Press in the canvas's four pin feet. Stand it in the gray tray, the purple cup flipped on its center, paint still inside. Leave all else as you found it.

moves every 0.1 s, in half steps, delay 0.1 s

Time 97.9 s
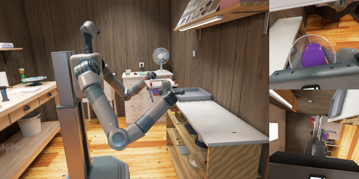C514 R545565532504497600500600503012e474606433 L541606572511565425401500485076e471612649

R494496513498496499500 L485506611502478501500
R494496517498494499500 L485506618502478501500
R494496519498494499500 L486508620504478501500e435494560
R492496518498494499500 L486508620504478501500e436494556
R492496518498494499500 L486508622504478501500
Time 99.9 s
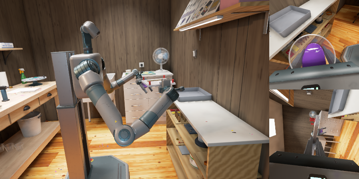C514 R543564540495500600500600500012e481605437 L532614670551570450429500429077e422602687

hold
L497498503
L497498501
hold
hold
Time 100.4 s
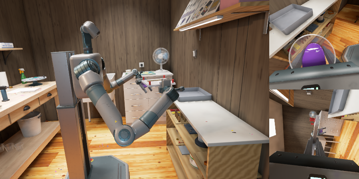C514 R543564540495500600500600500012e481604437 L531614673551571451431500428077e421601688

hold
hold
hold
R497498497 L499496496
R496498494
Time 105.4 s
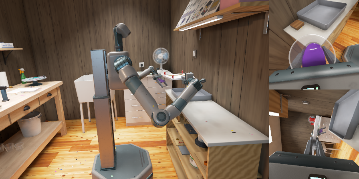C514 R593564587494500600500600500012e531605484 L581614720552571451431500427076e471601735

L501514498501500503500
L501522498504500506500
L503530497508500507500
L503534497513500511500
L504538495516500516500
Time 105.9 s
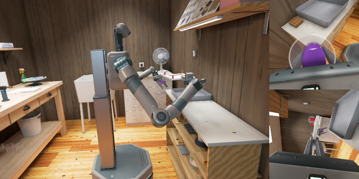C514 R593564587494500600500600500012e531605484 L581619720549573453431500427077e471601735

L504538495519500519500
L504540493518500521500
L504540493519500519500
L504538493519500519500
L504534493521500520500
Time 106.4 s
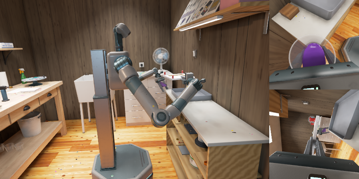C514 R593564587494500600500600500012e531605484 L583628719538585464431500428077e476599737

L504530493520500522500
L504522493520500522500
L504514495518500521500
L502506494517500518500
L502500494516500516500
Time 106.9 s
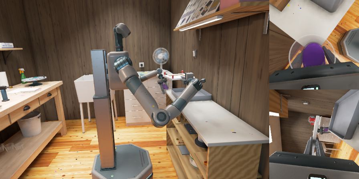C514 R593564587494500600500600500012e531604484 L584634718524594477431500428077e486597737

L502498494513500513500
L501498496508500507500
L501502498505500504500
L499506497
L499506497
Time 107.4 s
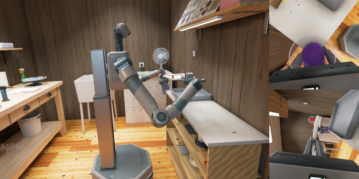C514 R593564587494500600500600500012e531605484 L585634717517597484431501428077e492595736

L499506497
L498504499
L498504499
hold
hold
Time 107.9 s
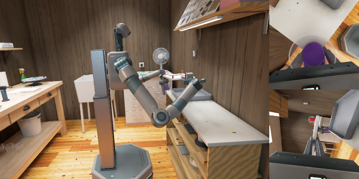C514 R593564587494500600500600500012e531605484 L585636717517597484431501428076e492596736

hold
hold
hold
hold
L498498499
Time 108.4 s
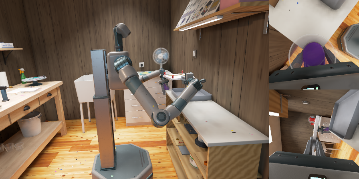C514 R593564587494500600500600500012e531605484 L585636717517597484431501428076e492596736

L498496499
hold
L498496499500500500533
hold
hold
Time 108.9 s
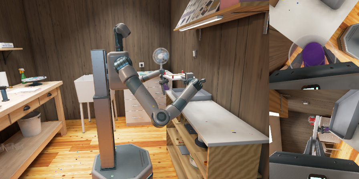C514 R593564587494500600500600500012e531605484 L585636717517597484431500428094e492596736

L499496497
hold
hold
hold
L498498499
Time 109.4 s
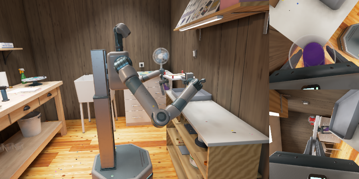C514 R593564587494500600500600500012e531605484 L585636717517597484431500428109e492596736

hold
hold
L498496499
L498492499
L498484499
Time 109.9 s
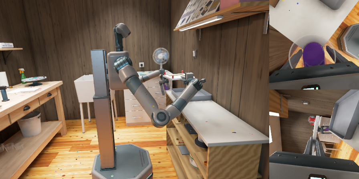C514 R593564587494500600500600500012e531605484 L585636717517597484431500428109e492596736

L497472501
L496458501499500497500
L495446502496500494500
L494440500491500490500
L496438501483500482500
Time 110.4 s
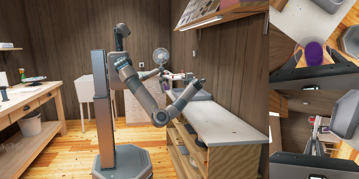C514 R593564587494500600500600500012e531605484 L584628717519597483431501428109e493594737

L496440499475500475500
L496448499471500469500
L496458499469500468500
L499474497469500466500
L501486496467500466500
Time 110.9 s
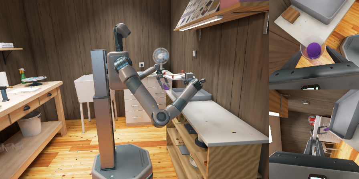C514 R593564587494500600500600500012e531605484 L584617717537586465431500428109e483595739

L501492496467500466500
L501494496467500466500
L501494498468500464500
L501496496468500464500
L501494496468500464500
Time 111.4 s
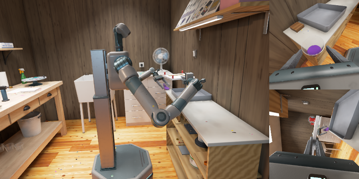C514 R593564587494500600500600500012e531604484 L584616717556563446431500428109e473605731

L501494496469500466500
L503494497469498466500
L504496495469498466500
L505500491472500469500
L508502490477500475497
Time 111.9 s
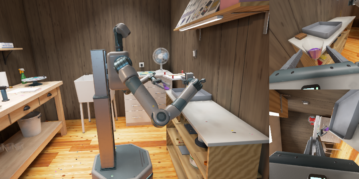C514 R593564587494500600500600500012e531604484 L585615716569533435431500427109e469616719

L508502490483500482500
L508502490491500490497
L505500491496500494500
L504498495498500499497
hold
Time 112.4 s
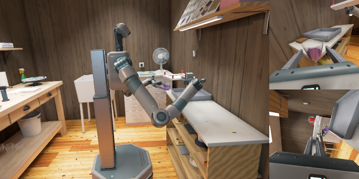C514 R593564587494500600500600500012e531604484 L587616715571519432431500427100e471620711

L500498500500500500497
hold
hold
hold
hold
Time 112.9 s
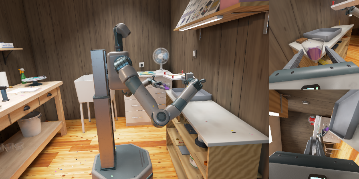C514 R593564587494500600500600500012e531605484 L587616715571519432431500427098e472620711

hold
hold
L497498497500500500497
L496496499
L496496499500500500497
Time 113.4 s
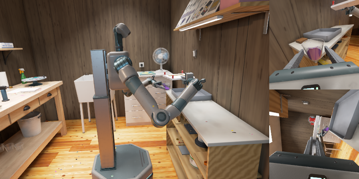C514 R593564587494500600500600500012e531605484 L587616714571519432431500427095e472620711

hold
L498498499500500500497
hold
L498498499500500500497
hold
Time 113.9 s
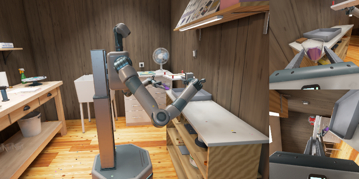C514 R593564587494500600500600500012e531605484 L587616714571519432431500427085e471620711

L498498499500500500497
hold
L499498497500500500497
hold
L499498497500500500497
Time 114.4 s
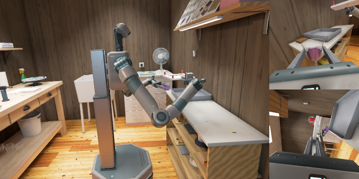C514 R593564587494500600500600500012e531605484 L587616714571519432431500427079e471620711

L498498499
L498498499500500500497
hold
L498498499503500499497
hold
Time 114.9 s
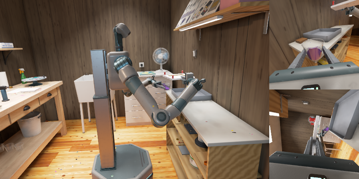C514 R593564587494500600500600500012e531605484 L587616714571519432431499427074e471620711

hold
L498498499500500500500
hold
hold
hold
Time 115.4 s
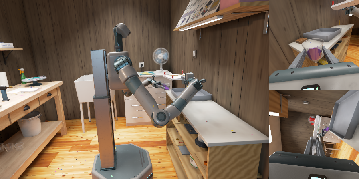C514 R593564587494500600500600500012e531605484 L587616714571519432431500428074e471620711

L498492499
L498486499
L498466499
L498448499
L499428497e511488517
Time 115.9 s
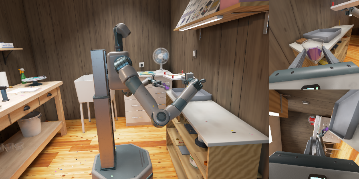C514 R593564587494500600500600500012e531605484 L587613714571519432431500427074e471620712

L498420495
L499414485500502500500
L500414470500504500500
L500414445498510499500
L501418424498512499500
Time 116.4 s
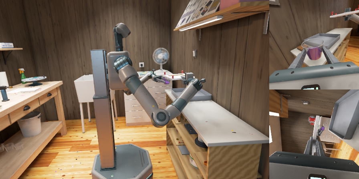C514 R593564587494500600500600500012e531604484 L587597711570520432430500428074e473617716

L501430403499516497500
L502448389501516498500e534506488
L502470382501518498500e535512478
L503484380500518500500e535516472
L503492380498520499500e534516469
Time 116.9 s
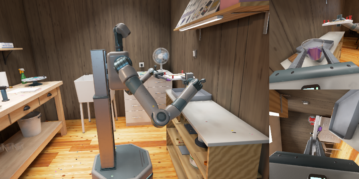C514 R593564587494500600500600500012e531605484 L588585690562520424423500437074e478617716

L503496380498520499500e535516465
L503498380498520499500e536514464
L501498380500518500500e538514464
L500498382500518500500e540514463
L502496382501518498500e543514460
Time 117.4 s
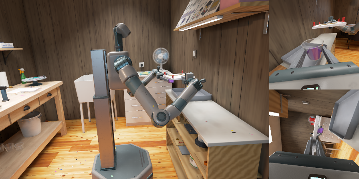C514 R593564587494500600500600500012e531604484 L588585664551519416415500448074e485620709

L502498382500518500500e547512457
L502496382500520500500e547510455
L502498382500520500500e548508453
L502496382500518500500e550508452
L502498382500518500500e550508447
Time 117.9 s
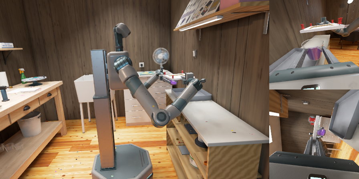C514 R593564587494500600500600500012e531604484 L589585639538519410408500461074e494623699

L502498384500518500500e550506445
L502498384500518500500e552504442
L501496386501518498500
L501492397500516500500
L501488411500514500500
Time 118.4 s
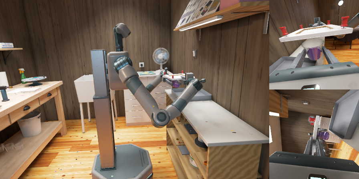C514 R593565587494500600500600500012e531605484 L589585614526519405404500473074e505624688

L501484435500510500500
L498484457
L499486478498504499500
L497490490
hold
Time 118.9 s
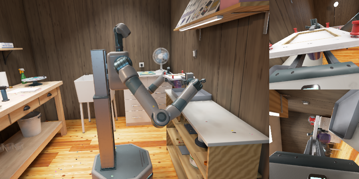C514 R593564587494500600500600500012e531605484 L590582602520519404402500480074e512623681

hold
hold
hold
hold
L499498504
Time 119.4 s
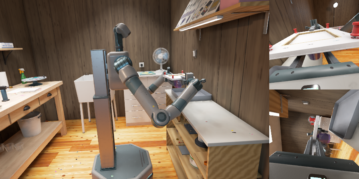C514 R593564587494500600500600500012e531605484 L590582602520519404402500480074e512623680

L498498506
hold
hold
hold
hold
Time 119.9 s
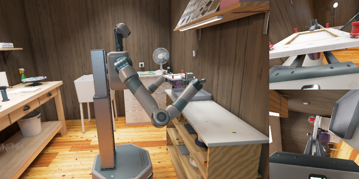C514 R593564587494500600500600500012e531605484 L590582602520519404402500480074e512623681

hold
hold
R497500501
R497506503500500500500
R499512504498500499500
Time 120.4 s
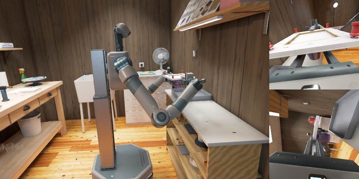C514 R593565587494500600500600500012e531605484 L590582602520519404402500480074e512623681

R498518506
R499520504499500497500
R499518504
R499512502498500499500
R497506501
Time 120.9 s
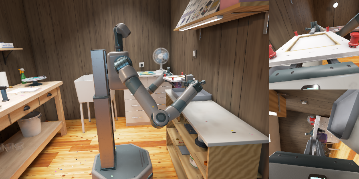C514 R593569588494501600501600499012e530606484 L590582602520519404402500480074e512623681

R497504501
hold
hold
R497502501499500497500 L498496499501500496500
R497502501499500491500 L500496500501500492500
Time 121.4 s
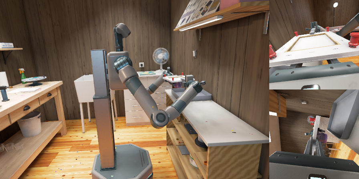C514 R593569588494501600500600499012e530606484 L590582602520519404402500480073e512623681

R497500501500500481500 L504496501502500482500
R496500501501502471500 L508494503503500472500
R496498501503502461500 L512494502505500461500
R496498501505502455500 L514492503507500456500e497504490
R495498502504502453500 L514490503505500453500
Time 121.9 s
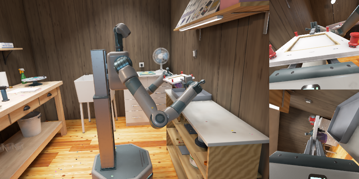C514 R593569588494499600518598502012e529608486 L592582602523518404404518480074e512623681

R495498502505502453500 L514490503506500451500
R496500501505502453500 L514488503506500451500
R496500501505502453500 L514488503506500451500
R496500501505502453500 L512486502506500451500
R496500501504502453500 L512486502506500451500
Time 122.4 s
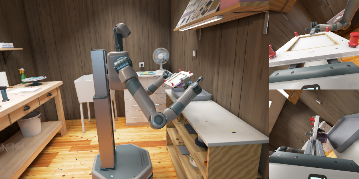C514 R592569588494497600551586506012e528611490 L595580603528513405416551482074e511624680

R496498501504502451500e500514525 L510484501506498451500
R496500501504502451500 L509484503507500454500
R496500501506502451500 L508482503507500454500
R496500501506502451500 L508482503507500454500e500502487
R496500501506502451500 L506482502505500453500
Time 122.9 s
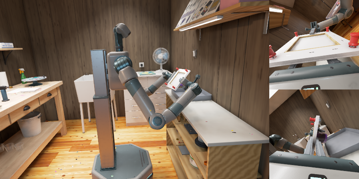C514 R591569587493495600577563509012e527614495 L598578603532507405439578485074e510624679

R496500501506502451500 L506480502505500453500
R496500501506502451500 L504480501505500453500
R497500501506502451500 L504480501505500453500
R497500501505502453500 L502480501505500453500
R497500501505502453500 L502480501505500453500
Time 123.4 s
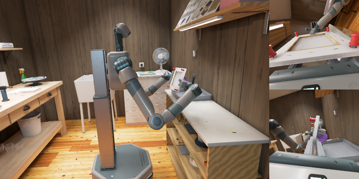C514 R590569587490493599594531511012e526616499 L600574604533499406470595489074e510625677

R497500501506502451500 L500480500507500454500
R496500501508502452500 L498480499507500454500
R496498501508502452500 L496480501508500452500
R496498501508502452500e502508526 L496480501505500453500
R497498501508502452500 L494480500505500453500
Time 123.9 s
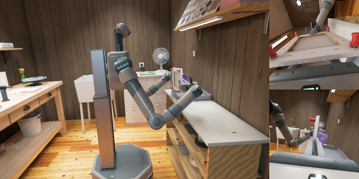C514 R590570587488493599599496512012e527618503 L600570604531492405505600494074e510625676

R498498499508502452500 L494482500505500453500e508500484
R498498499510502453500 L492482499508500452500e508500484
R498498499510502453500 L492482499508500452500
R497498501510502453500 L490482499507500454500
R497500501510502453500 L488482498507500454500
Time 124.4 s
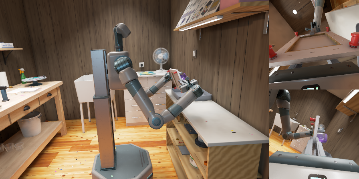C514 R589570587485493599591461511012e527619508 L599567603528486405539592498074e511625673

R497500501510502453500 L488482498507500454500
R497500501510502453500 L486484497508500452500
R497500501508502452500 L485484499505500453500
R497500501508502452500 L484486499505502453500
R497498501507502454500e507502523 L484486499505500453500
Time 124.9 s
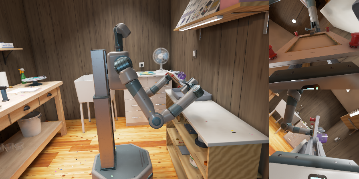C514 R589571587483494598572431508012e528619511 L597563603522482404569573502074e513624672

R497500501510500453500 L484488499507500454500
R497500501510500453500 L484488499507500454500
R497500501510500453500 L482490498507500454500
R497498501510500453500 L482490498508500452500e513496487
R497500501507500454500 L482492498508500452500
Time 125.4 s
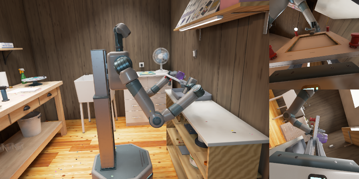C514 R589572587482495598544410504012e529620515 L594561603515480403589544505074e514624670

R500498500510500453500 L482492498508500452500
R500500500509500455500 L482494498507500454500
R500500500509500456500 L482496498506500458500
R499500502507500460500 L482498498505502461500
R499498502506500470500 L485498499503502472500
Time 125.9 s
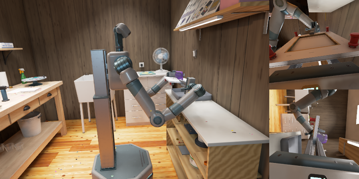C514 R589572587480497598511401499012e531619517 L591560602508480402599511506074e516623669

R497498501504500482500 L490498499502500482500
R497496501 L494498500501500492500
hold
R497496501503500499500
hold
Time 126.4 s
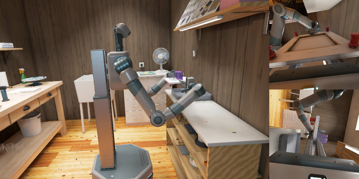C514 R589572587480498598500400498012e532619518 L589560602506481402600500506074e517623668

hold
hold
hold
hold
hold
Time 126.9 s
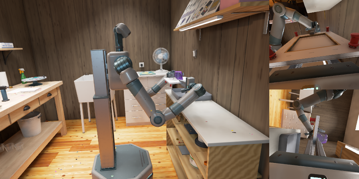C514 R589573587480498598500400498012e532619518 L589560602506481402600500506074e517623668

hold
L498498499500500500526
hold
hold
L497498501
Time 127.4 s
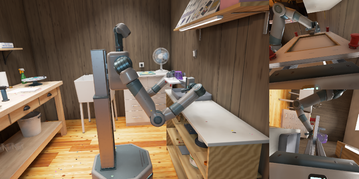C514 R590572587480498598500400498012e532619518 L589560602506481402600500506100e517623668

hold
hold
hold
hold
L497496501
